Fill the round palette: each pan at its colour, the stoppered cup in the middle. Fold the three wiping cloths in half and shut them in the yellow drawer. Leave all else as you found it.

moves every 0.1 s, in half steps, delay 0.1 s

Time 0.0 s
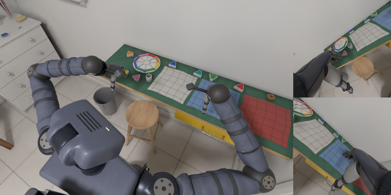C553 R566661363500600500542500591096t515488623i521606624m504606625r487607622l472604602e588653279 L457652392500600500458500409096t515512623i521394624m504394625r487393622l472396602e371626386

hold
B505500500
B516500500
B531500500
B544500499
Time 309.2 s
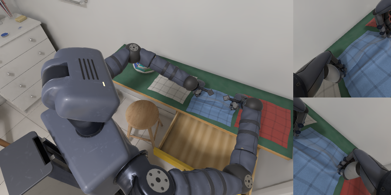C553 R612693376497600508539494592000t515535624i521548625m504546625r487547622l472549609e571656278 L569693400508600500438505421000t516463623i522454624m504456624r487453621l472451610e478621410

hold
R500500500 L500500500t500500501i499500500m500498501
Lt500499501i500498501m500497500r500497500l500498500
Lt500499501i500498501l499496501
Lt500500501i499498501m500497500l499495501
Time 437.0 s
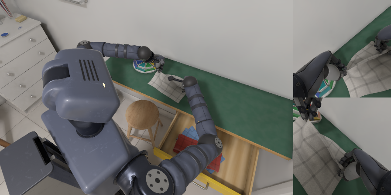C553 R551698415495600508534494594017t515531624i521563625m504563625r487563622l473565609e556660309 L514679441508600500438505422000t515463625i522450626m504451625r487453621l472451609e414629431

Rt500505500i500495500m500495500r500494500l500494500
Rt500504500i500494500m500494500r500494500l500494500
Rt500504500i500494500m500494500r500494500l500494500
Rt500504500i500494500m500494500r500494500l500494500
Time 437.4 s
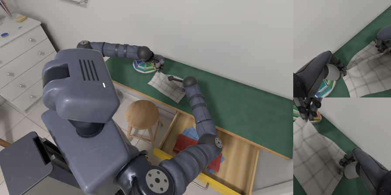C553 R551698415495600508534494594005t515537624i521556626m504557626r487555622l472557610e556660309 L514679441508600500438505422000t515463625i522450626m504451625r487453621l472451609e414629431

Rt500505500i500493499m500493499r500494500l500494500
Rt500505500i500493498m500493499r500495500l500495500
Rt500507500m500493499
Rt500506498m500497498
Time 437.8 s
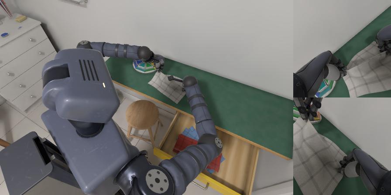C553 R551698416495600508534494594000t515538626i522552626m504551627r487548622l472550610e556660309 L514679441508600500438505422000t515463625i522450626m504451625r487453621l472451609e414629431

Rt501511496i499492497m501496497
Rt501516494i498489496m501495497
hold
hold
hold
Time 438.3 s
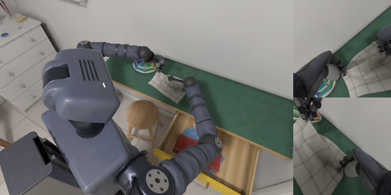C553 R551698415495600508534494594000t515539625i522552626m504550626r487547622l472549610e556660309 L514679441508600500438505422000t515463625i522450626m504451625r487453621l472451609e414629431

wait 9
R501496498
R501488498 L498496499
R503478499501502498500 L497494498
R503470499 L498494496
R504466498500502500500 L498494496
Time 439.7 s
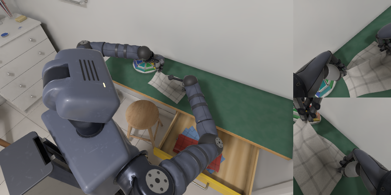C553 R551696415495600508535494593000t514538625i521552626m504550626r487547622l472549610e557660309 L514679441507600500438505422000t515463625i522450626m504451625r487453621l472451609e414629431

R506464499498502499500 L498492496
R504464500498502499500 L497492498501500498500
R502466501500504500500e508478505 L497494498
R503466499 L498494496
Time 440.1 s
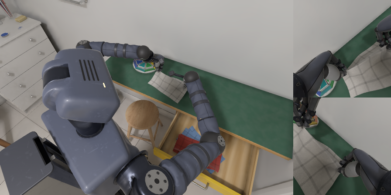C553 R552689415496600508536494593000t514538625i521552626m504550626r487547622l472549610e558656310 L513678440508600500438505422000t515463625i522450626m504451625r487453621l472451609e413628431

R504466498500502500500 L499492494
R504466498498502499500 L498494496
R503466499 L497494498502500501500
R503468499501502498500 L497494498
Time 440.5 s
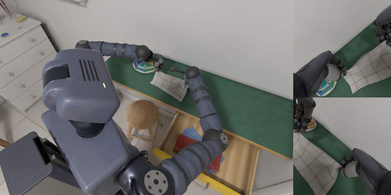C553 R553681415496600508538494592000t514538625i521552626m504550626r487547622l472549610e560652311 L513676440508600500438505422000t515463625i522450626m504451625r487453621l472451609e412628431

R503470499501504498500 L499494497501500498500
R504482498
hold
hold
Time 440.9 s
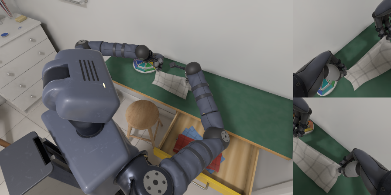C553 R553675415497600508540493591000t514538625i521552626m504550626r487547622l472549610e560650312 L512675439509600501438506422000t515463625i522450626m504451625r487453621l472451609e412628431

hold
L498500499
R501494498 L499492497
R499482494 L499482494
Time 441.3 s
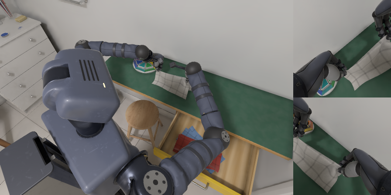C553 R553675415497600508540494591000t514538625i521552626m504550626r487547622l472549610e560650312 L512675439509600501438506422000t515463625i522450626m504451625r487453621l472451609e412628431

R498472492 L498472492
R499468490 L498468489
R499466490 L499466490
R500466488 L499468490e502482501
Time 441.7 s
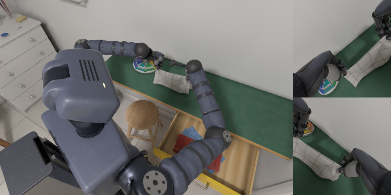C553 R553671414498600508540493591000t514538625i521552626m504550626r487547622l472549610e561648311 L512671438509600501438506422000t515463625i522450626m504451625r487453621l472451609e412626431

R499468490 L499468490
R499470490 L499470490
R500476493 L500476493502500501500
R500484496502500501500 L500484496
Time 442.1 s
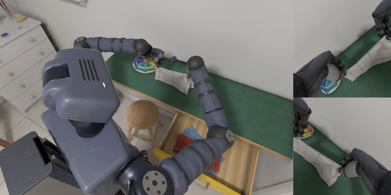C553 R553664411498600508540493591000t514538625i521552626m504550626r487547622l472549610e562645311 L512664436509600501438507422000t515463625i522450626m504451625r487453621l472451609e413623431

R500490496 L499492497
L501496498
L500498500
hold
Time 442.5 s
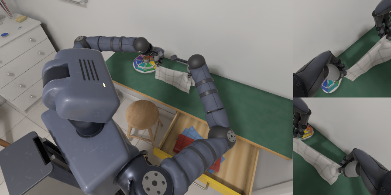C553 R553661410497600509540493591000t514538625i521552626m504550626r487547622l472549610e563644311 L512661435509600502438507422000t515463625i522450626m504451625r487453621l472451609e413622431

hold
hold
R500500500
hold
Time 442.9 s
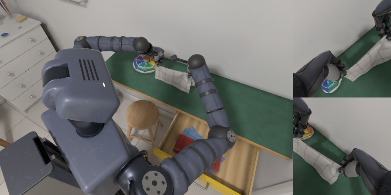C553 R553661410497600509540493591000t514538625i521552626m504550626r487547622l472549610e563644311 L512661435509600502438507422000t515463625i522450626m504451625r487453621l472451609e413622431

hold
hold
hold
hold
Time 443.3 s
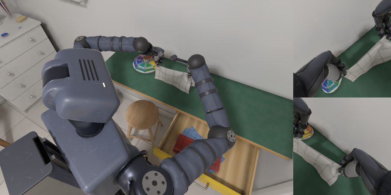C553 R553661411497600509540493591000t514538625i521552626m504550626r487547622l472549610e563644311 L512661435509600502438507422000t515463625i522450626m504451625r487453621l472451609e413622431

hold
hold
hold
hold
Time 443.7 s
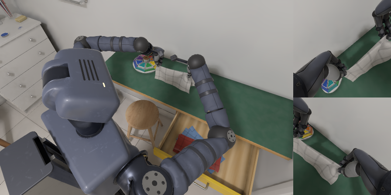C553 R553661411497600509540493591000t514538625i521552626m504550626r487547622l472549610e563644311 L512661435509600502438507422000t515463625i522450626m504451625r487453621l472451609e413622431

hold
R501500498 L501500498
R505500492 L504500490
R510500480 L510500480
R518500469 L518500469
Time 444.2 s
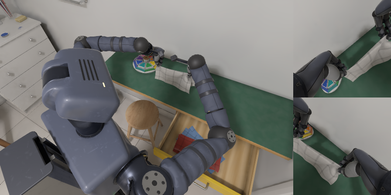C553 R553661410497600509540493591000t514538625i521552626m504550626r487547622l472549610e563644310 L512661434509600502438507422000t515463625i522450626m504451625r487453621l472451609e414622431

R524500458 L522500457
R526500452 L526500452
R527500451 L526500452e542496501
R526502452 L526502452e543496499
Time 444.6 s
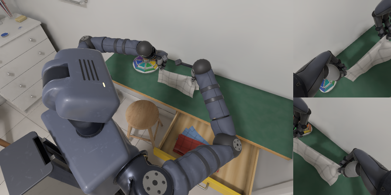C553 R558661402497600509540493591000t514538625i521552626m504550626r487547622l472549610e567646303 L517661426509600502438507422000t515463625i522450626m504451625r487453621l472451609e421623432

R526502452498498499500e521500452 L526502452e544496497
R527500453 L526500452e544498497
R528498452500500500500 L526500452e545498496
R526500452 L526502452e546498494
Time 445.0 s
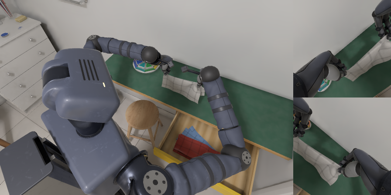C553 R564661392498600509539493592000t514538625i521552626m504550626r487547622l472549610e571646292 L523661416509600502438507422000t515463625i522450626m504451625r487453621l472451609e430622431

R526500452 L526502452
R526502452 L526500452500498500500
R527502453 L526500452
R527500453 L526500452
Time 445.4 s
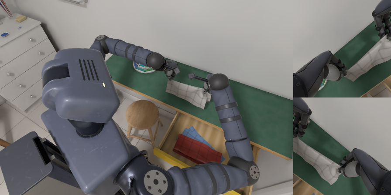C553 R569662381498600509540493591000t514538625i521552626m504550626r487547622l472549610e574648282 L528662405509600502439507421000t515463625i522450626m504451625r487453621l472451609e441622430

R526500452 L526502452
R526500452 L526502452e548498483
R526500452 L526502452e547496482
R526500452 L526500452e545494481
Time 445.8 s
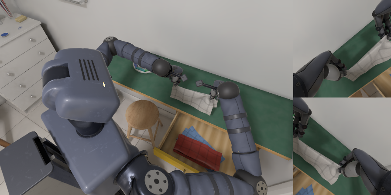C553 R575662371498600509540493591000t514538625i521552626m504550626r487547622l472549610e575648271 L534662395509600502439507421000t515463625i522450626m504451625r487453621l472451609e452622426

R526502452 L524500451
R527500453 L526500452
R526500452 L526500452
R526500452500498500500 L526502452
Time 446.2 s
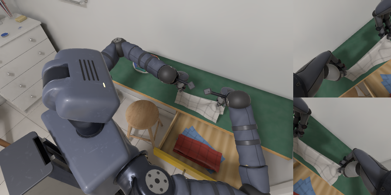C553 R581662361498600509540493591000t514538625i521552626m504550626r487547622l472549610e576647260 L540662385509600502439507421000t515463625i522450626m504451625r487453621l472451609e463621421

R526500452 L526500452
R526502452 L524500451
R526500452 L526500452e542496467
R526500452 L526502452e541496465
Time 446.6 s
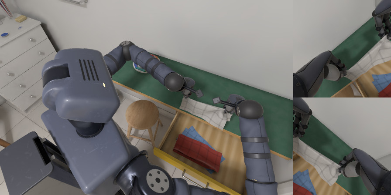C553 R586662350498600509539492592000t514538625i521552626m504550626r487547622l472549610e575646249 L545662374509600502439507421000t515463625i522450626m504451625r487453621l472451609e473622414

R527500453 L524502454e540498464
R526508455 L524506454e538498462
R524514458 L522510457
R518530471 L516528467
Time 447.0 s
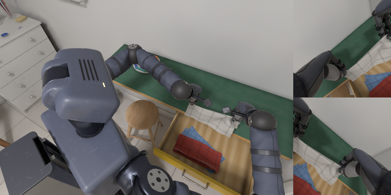C553 R592663340498600509539492592000t514538625i521552626m504550626r487547622l472549610e572644239 L551663364508600502439507421000t515463625i522450626m504451625r487453621l472451609e481621407

R511544486500498500500 L509542482498498499500
R507552500 L504552493
R506554506500498500500 L500554500500498500500
R504554509500496500500 L500554500501498498500
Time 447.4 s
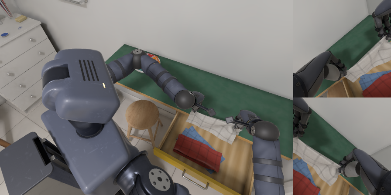C553 R595671336498600509538492592000t514538625i521552626m504550626r487547622l472549610e570645234 L554671359509600502440507420000t515463625i522450626m504451625r487453621l472451609e485626403

R504550509 L500554500501496498500
R506548509500498500500 L500550500500496500500e500524496
R505542510500496500500 L500544500500496500500e500518496
R504532509 L500532500e499516497
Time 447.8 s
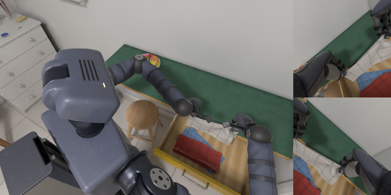C553 R596683338497600509536493593000t514538625i521552626m504550626r487547622l472549610e569649235 L554683359509600502442507419000t515463625i522450626m504451625r487453621l472451609e485632402

R502520504 L498520499e502508497
R502510501e502498501 L497510501e500504500
hold
hold
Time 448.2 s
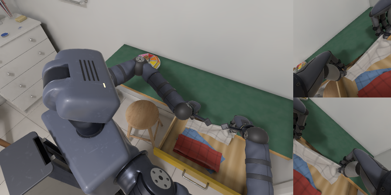C553 R597688340497600509535493594000t514538625i521552626m504550626r487547622l472549610e569651236 L554688359509600503443507418000t515463625i522450626m504451625r487453621l472451609e485634401

hold
hold
hold
hold
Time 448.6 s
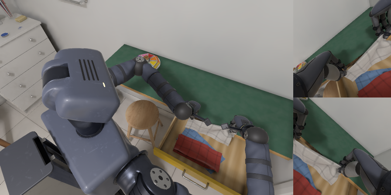C553 R597688340497600509535493593000t514538625i521552626m504550626r487547622l472549610e569650236 L554688359509600502443507418000t515463625i522450626m504451625r487453621l472451609e485634401

hold
hold
hold
hold
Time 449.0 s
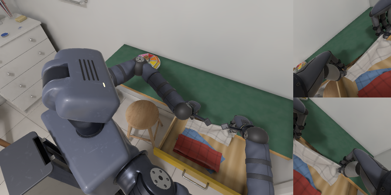C553 R597688340497600509535493593000t514538625i521552626m504550626r487547622l472549610e569650236 L554688359509600502443507418000t515463625i522450626m504451625r487453621l472451609e485634401

hold
hold
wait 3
R500504500 L500504500
R500510500 L498510499500498500500
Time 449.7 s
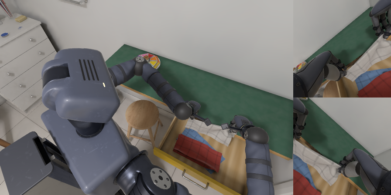C553 R597688340497600509535493593000t514538625i521552626m504550626r487547622l472549610e569650236 L554688359509600502443507418000t515463625i522450626m504451625r487453621l472451609e485634401

R500518500500498500500 L498516499
R498522499 L499520497
R496524495 L498522496
R494522491 L495522492
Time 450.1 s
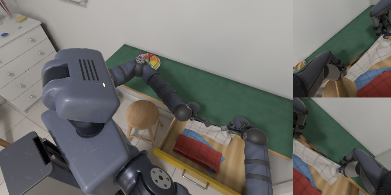C553 R597690340497600509534492594000t514538625i521552626m504550626r487547622l472549610e569651236 L554690359509600503443507418000t515463625i522450626m504451625r487453621l472451609e485636400

R491518487 L491518487
R488514481 L491516485
R487510480 L489512484
R487508480502502501500 L487510483501502498500
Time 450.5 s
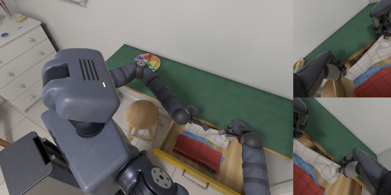C553 R595695337497600509534492594000t514538625i521552626m504550626r487547622l472549610e567651233 L552695357509600503443507418000t515463625i522450626m504451625r487453621l472451609e486639399

R487508480503502499500 L487508480
R486510477 L487510480
R488510478 L488512481503502499500
R488512478500502500500 L489512484
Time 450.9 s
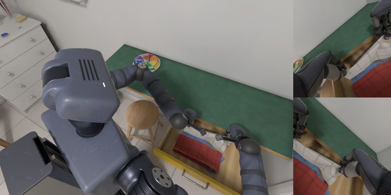C553 R592697332498599510535491593000t514538625i521552626m504550626r487547622l472549610e565650227 L550697353510599503443508418000t515463625i522450626m504451625r487453621l472451609e486641397

R488512481 L489512484e499524490
R488514481503502499500 L489514484e496532491
R487516483 L489516484501502498500e498530489
R488516481 L491516485e498528489
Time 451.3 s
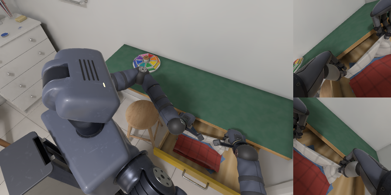C553 R590699328498599511536491593000t514538625i521552626m504550626r487547622l472549610e563647223 L548700349510599504442509419000t515463625i522450626m504451625r487453621l472451609e486646395

R488514481 L491516485e496528488
R490516482 L489516484e496528488
R490516482503502499500 L489516484503500499500e496526488
R490516482 L489516484503502499500e496526488
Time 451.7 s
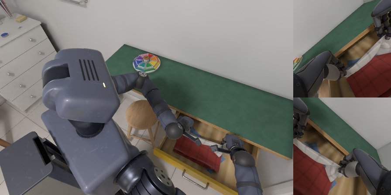C553 R588703324498599512536490593000t514538625i521552626m504550626r487547622l472549610e562645219 L546703346511599505441510420000t515463625i522450626m504451625r487453621l472451609e486652393

R488516481 L491516485e493528489
R487518483 L490516486501500498500e493528489
R490516482501502498500 L490516486501500498500e493526489
R488516481 L489516484e492526486
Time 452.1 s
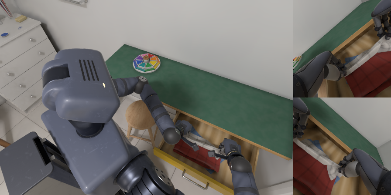C553 R585707320499599513537488592000t514538625i521552626m504550626r487547622l472549610e560643216 L544707342512599506441512420000t515463625i522450626m504451625r487453621l472451609e485658390

R488516481 L491516485501502498500e492526486
R490516482503500499500 L491516485e492526486
R489516484 L489516484e492526486
R487514483 L491516485503500499500e492526483
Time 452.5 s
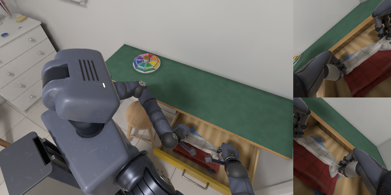C553 R583710316500599514538487592000t514538625i521552626m504550626r487547622l472549610e558640213 L542710339513599506440513421000t515463625i522450626m504451625r487453621l472451609e483663387

R488516481500502500500 L491516485e491526485
R488516481 L488516485501502498500e490524486
R490516482503500499500 L490516486e490524486
R489516484503500499500 L490516486e489524484
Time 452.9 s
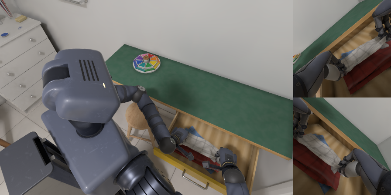C553 R581714312500599515538486591000t514538625i521552626m504550626r487547622l472549610e557638211 L539714335513599507440514421000t515463625i522450626m504451625r487453621l472451609e481669384

R490516482 L491516485501500498500e489522484
R488516481501502498500 L489516484e490522482
R488516481 L489516484503502499500e489522484
R488514481 L489514484e489522484
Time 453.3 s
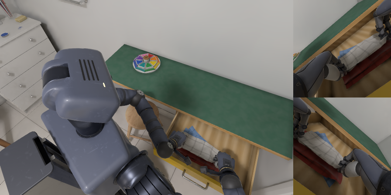C553 R578718308501599516539484591000t514538625i521552626m504550626r487547622l472549610e556636209 L537718332514599508440515421000t515463625i522450626m504451625r487453621l472451609e479674380

R490510482 L491512485e489522484
R489510484 L492510486e488520485
R491506487 L493508489e487518487
R494504491 L494504494e489514491
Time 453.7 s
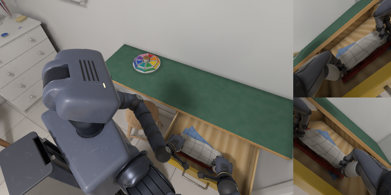C553 R576720304501599517539484591000t514538625i521552626m504550626r487547622l472549610e555634208 L536720329514599509439516422000t515463625i522450626m504451625r487453621l472451609e476678377

L497502498e493508496
hold
hold
hold
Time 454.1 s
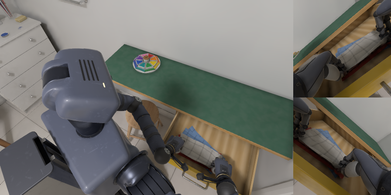C553 R575721303501599517539484591000t514538625i521552626m504550626r487547622l472549610e555633207 L535721328514599509439516422000t515463625i522450626m504451625r487453621l472451609e475680375

Rt502514495i499491497m500498498r500502500l500502500 Lt501488496i499506498m500501499r500499500l500499500
Rt501504497i500500499m500505499r500508500l499508500 Lt501496498i499497500m500494500r500491501l499493501e492508497
R498498499t501493499i500510500m500513500r499515500l499515501 L500498500t501506499i499491499m500487500r500487501l499486501
Rt501489499i499514499m500514500r500516500l500515500 Lt500510500i499484500m500486501r500485500l500484500
Rt500488500i499514499m500511500r501511500 Li500485500m500488501r501492499l501490499
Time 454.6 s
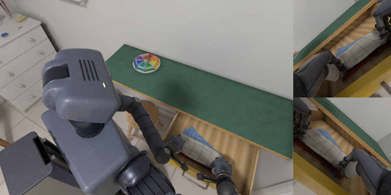C553 R575721303501599517539484591002t515538624i521554627m504556625r487555622l472557610e555633207 L535721328514599509439516422002t515463624i521448626m504445625r487445622l472444610e474681375

Rt500493500i500508499m500505500r501506500l501506499 Li500491500m500494500r500493500l501494499
Rt500498500i500502500 Lr500496500l500497500
R500500500 Ll500498500
hold
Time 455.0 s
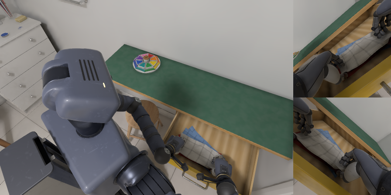C553 R575721303501599517539484591024t515527624i521567625m504566625r488567622l473568609e555633207 L535721328514599509439516422024t515473625i521434625m504434625r487434622l472432609e474681375

hold
hold
R498498499 L498498499e492510495
R498496499 L497496498e488514493
R498494499 L497496498e488514493
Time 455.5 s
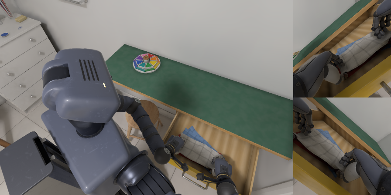C553 R575720303501599517539484591024t515527624i521566625m504566625r488567622l473569609e555633207 L535721328514599509439516422025t515473625i521433625m504433625r487433622l472431609e473682374

R499496497 L499496497e490512494
R499498497 Le488512493
L500498500
hold
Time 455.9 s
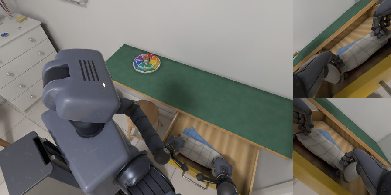C553 R575720302501599517539484591024t515527624i521566625m504566625r488567622l473569609e555632207 L534720327514599509439516422025t515473625i521433625m504433625r487433622l472431609e471685372

hold
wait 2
Le512486510
Le524474515
R500496500 L501496498
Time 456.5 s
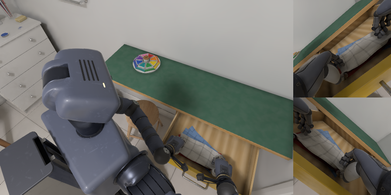C553 R575720302501599517539484591024t515527624i521566625m504566625r488567622l473569609e555632207 L534720327514599509439516422025t515473625i521433625m504433625r487433622l472431609e472684373

R499490497503502499500 L498490496
R496478495 L496478495501500498500
R493468496503500499500 L497466493e536460514
R498460499 L499460497501502498500e572410529
